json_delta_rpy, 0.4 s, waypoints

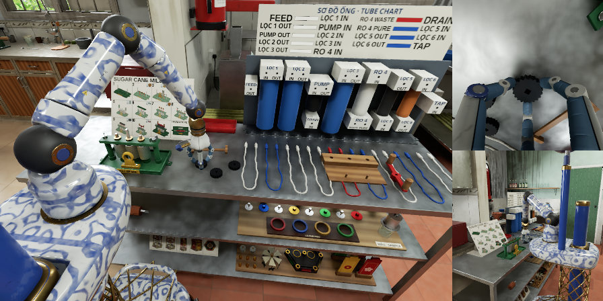R 439 -256 18, 0 -1 -100, 97 23 0, 47, tips 0 -31 147, 27 16 147, -27 16 147. Base. Camera -315 -447 649, 80 9 -59, 11 -99 0

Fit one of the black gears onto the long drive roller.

{"arm": {"position": {"x": 0.1, "y": -0.1, "z": 6.8}, "grip": 0.20, "thumb": {"thumb_x": 0.0, "thumb_y": 14.5, "thumb_z": -5.1}, "index": {"index_x": -17.2, "index_y": -10.5, "index_z": -7.0}, "middle": {"middle_x": 17.5, "middle_y": -10.3, "middle_z": -6.9}}, "base": {"forward": 0.0, "left": 0.1, "turn_left": 0.0}}
